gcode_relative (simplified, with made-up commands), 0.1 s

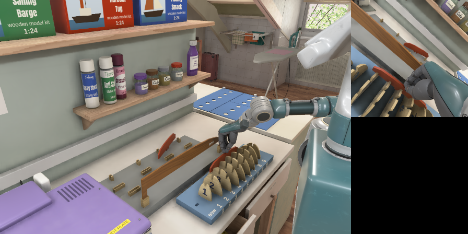R 362 -373 131, 1 3 -100, 99 -15 1, 0, tips 15 47 123, 21 54 126, 4 48 124, -13 49 122, -27 50 109. Base. Camera 146 503 686, 41 -81 -42, -89 -45 0

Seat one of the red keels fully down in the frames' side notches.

G91 G1 X-0.4 Y0.2 Z-2.4
